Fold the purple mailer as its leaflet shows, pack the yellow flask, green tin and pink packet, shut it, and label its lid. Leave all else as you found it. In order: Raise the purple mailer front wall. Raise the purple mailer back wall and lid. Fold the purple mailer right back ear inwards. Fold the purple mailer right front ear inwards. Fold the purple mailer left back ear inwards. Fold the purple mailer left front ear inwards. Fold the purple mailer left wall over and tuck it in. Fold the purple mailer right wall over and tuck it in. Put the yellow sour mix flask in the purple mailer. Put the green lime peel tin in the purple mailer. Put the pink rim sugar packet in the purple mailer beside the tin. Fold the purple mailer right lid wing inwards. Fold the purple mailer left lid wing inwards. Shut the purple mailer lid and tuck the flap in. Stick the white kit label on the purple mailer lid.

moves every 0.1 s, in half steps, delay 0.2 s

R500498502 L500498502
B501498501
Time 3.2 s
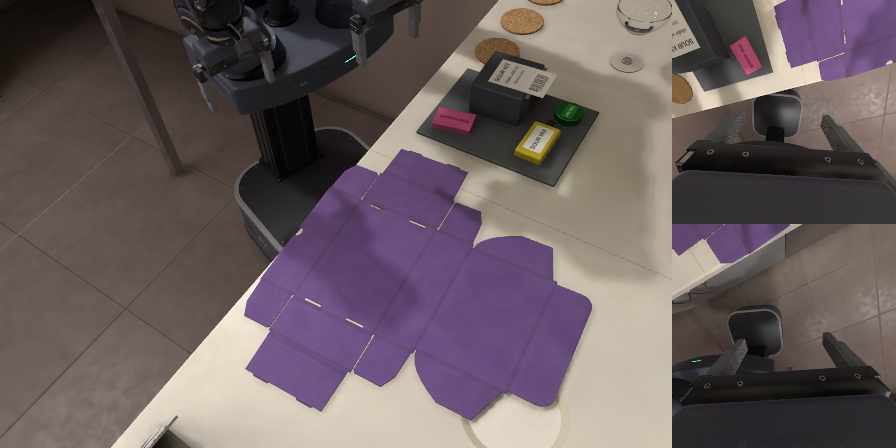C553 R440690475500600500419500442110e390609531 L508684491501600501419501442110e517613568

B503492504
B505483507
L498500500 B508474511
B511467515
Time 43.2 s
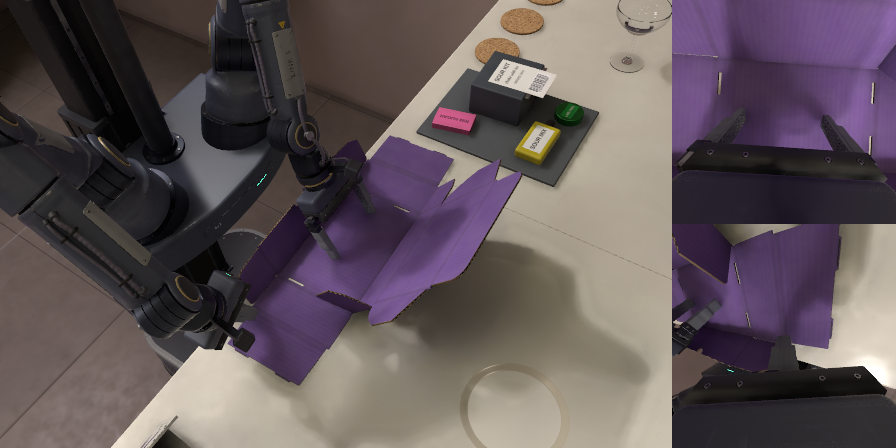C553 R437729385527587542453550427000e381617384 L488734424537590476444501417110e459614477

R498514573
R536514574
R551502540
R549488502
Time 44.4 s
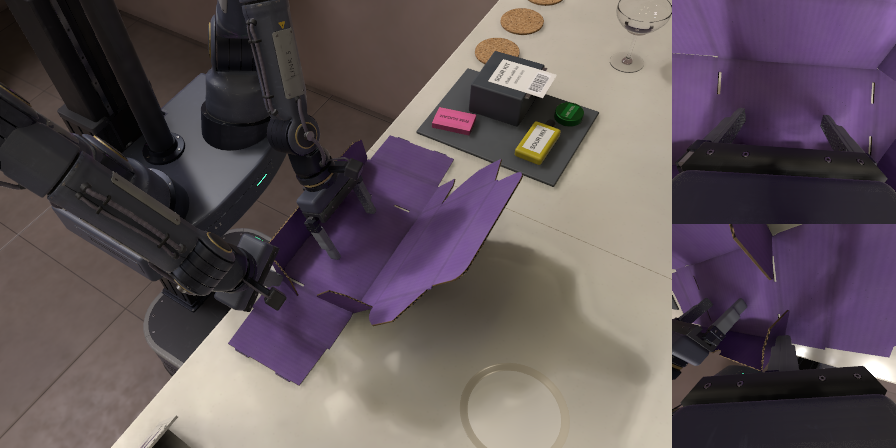C553 R456725398526587542452549427000e390616385 L488734424537590476444501417110e458614477

R522502549
R512506550
R507504534
R499500507
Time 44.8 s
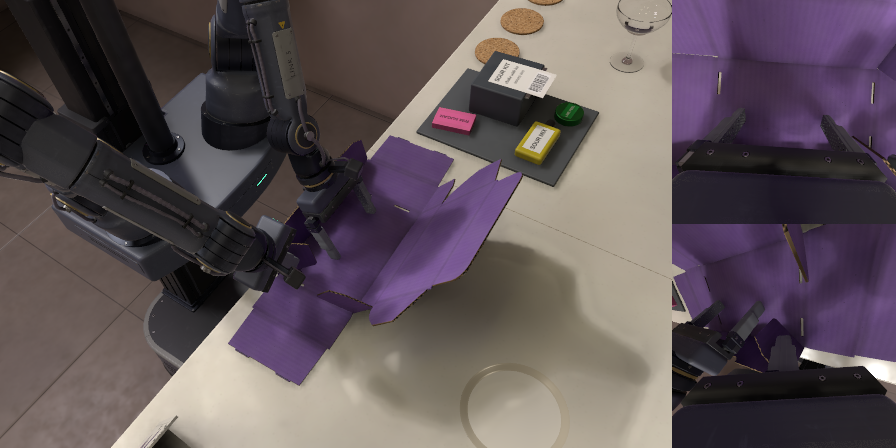C553 R461726407527587541452549427000e394616387 L488734424537590476444501417110e458614477

R489494461
R481490419
R479488395
R481490396
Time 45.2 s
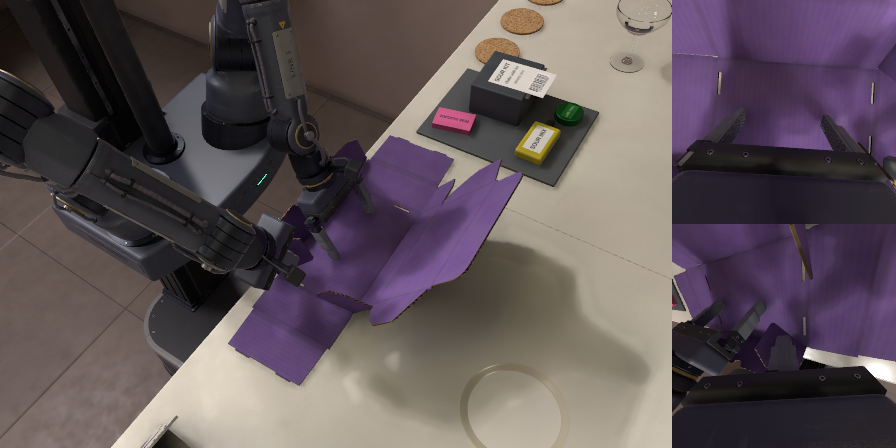C553 R459724398527587542453550427000e392616386 L488734424537590476444501417110e458614477

R490494434
hold
hold
R499500503500500500500
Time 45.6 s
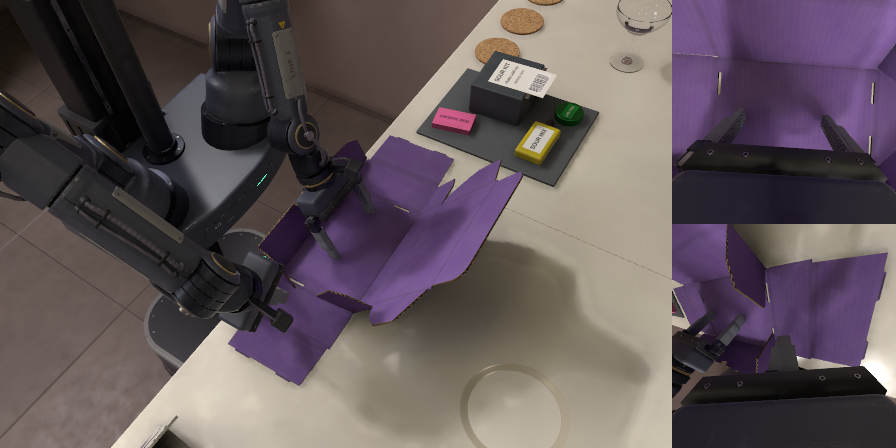C553 R458724386527587542453550427000e390618383 L488734424537590476444501417110e458614477

hold
hold
R493472494496500500540 L483468510498500501460
R488450488488502499540 L468426521498500501460
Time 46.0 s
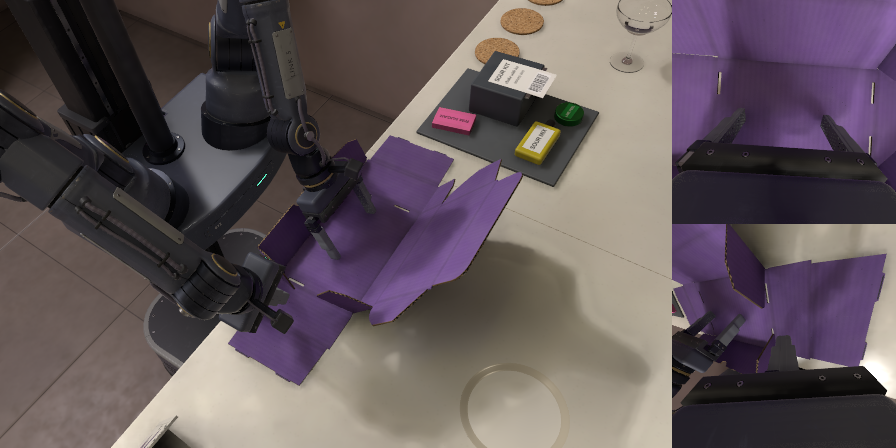C553 R458724386527587542453550427000e390618383 L488734424537590476444501417110e458614477

R486454498479504497540 L463402530497500503460
R492476510471504498538 L475414538497502508500
R497488512466504498500 L507442543496504520500
R499488512466506498500 L535468552493504532460
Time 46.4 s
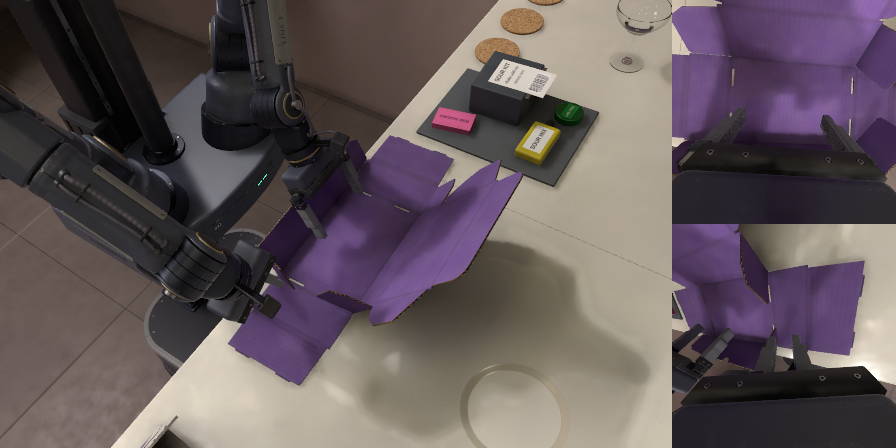C553 R455716385529592526452538421043e382613391 L482717430533591474443497418088e459608498

R497488512466506498500 L552480556491504537460
R495486513465506496500 L554480555491504537460
R493486514465506496500 L552480556492506536460
R495486513467506495500 L551480554490506535460
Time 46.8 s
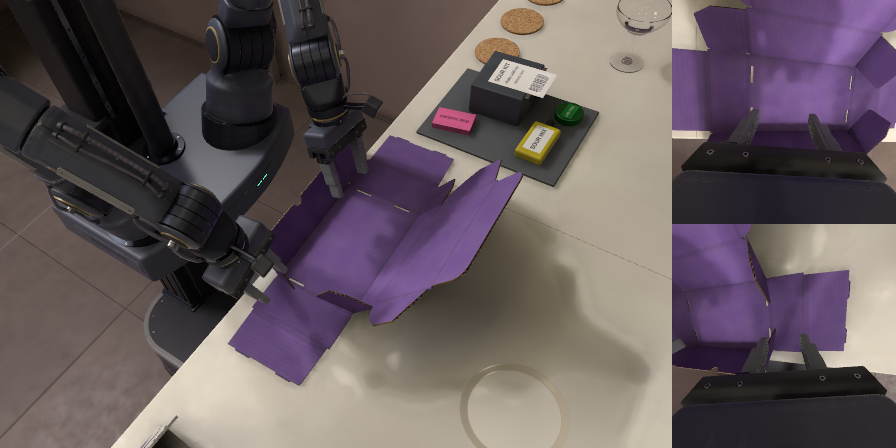C553 R455713388532595502449519416045e377609398 L492713441507594468445477420054e466609517

R497486512468506497500 L549480555491506537460
R497486517468502497500 L550480552490506535468
R498492545474490501500 L557486542488512527500
R502500576480474505500 L562494529486518517500
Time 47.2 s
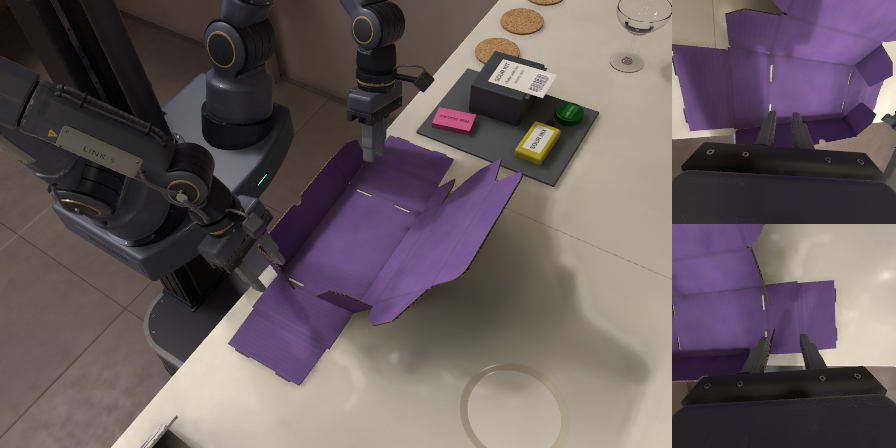C553 R454711390534592482447503415045e374608403 L501709451484591463449460424008e471612525

R503504593486466508500 L564504510486524504500
R502506591484460509500 L571512496484530494500
R500504557480446514500 L572516489482532489500
R499502522475428518500 L572516489481532487500
